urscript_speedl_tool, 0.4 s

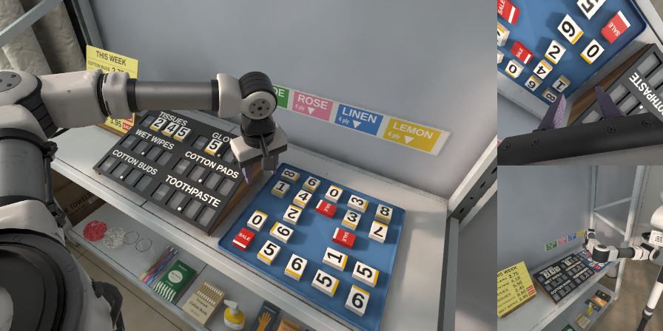R 40 447 487, 9 98 17, -90 16 -40, 54. Base. Camera 567, 2 66 75, 100 -2 0

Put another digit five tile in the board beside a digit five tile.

speedl(in_tool([0.257, -0.115, 0.036, -0.12, 0.13, 0.93]), a=5)
rq_move(130)
set_base([0.000, 0.000, 0.000])
